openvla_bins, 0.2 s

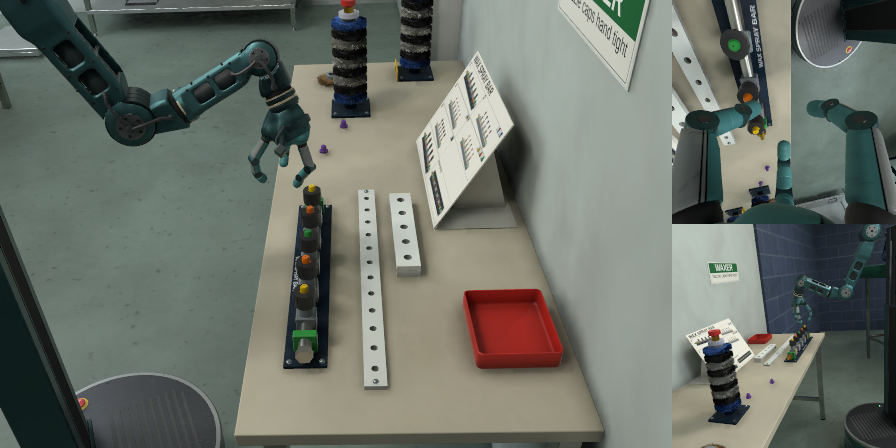R -111 -104 1333, -14 73 67, -82 -46 33, 62, tips 0 -39 152, 34 20 152, -34 20 152. Base. Camera 895, -3 -81 -58

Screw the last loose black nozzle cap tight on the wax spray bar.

119 127 126 128 128 128 107 128 128 128 128 128 128 128 128 128 128 128 128
